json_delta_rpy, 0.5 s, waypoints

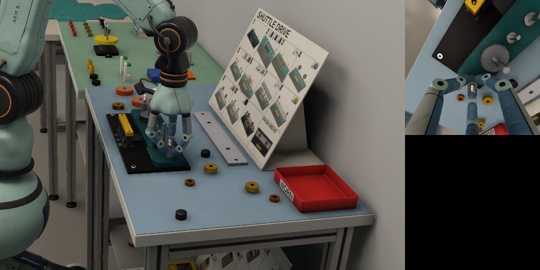R 295 -188 49, 0 0 -100, 99 16 0, 11, tips 0 -13 146, 11 7 146, -14 7 146. Base. Camera -41 -1401 639, 29 87 -40, 95 -29 8

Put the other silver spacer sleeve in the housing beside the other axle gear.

{"arm": {"position": {"x": 0.1, "y": -0.2, "z": -6.4}, "rotation": {"roll": -0.1, "pitch": -0.1, "yaw": 0.0}, "grip": 0.00, "thumb": {"thumb_x": -1.0, "thumb_y": 10.0, "thumb_z": -5.0}, "index": {"index_x": -15.2, "index_y": -7.7, "index_z": -8.5}, "middle": {"middle_x": 17.0, "middle_y": -9.0, "middle_z": -11.0}}, "base": {"forward": -0.1, "left": 0.1, "turn_left": 0.0}}
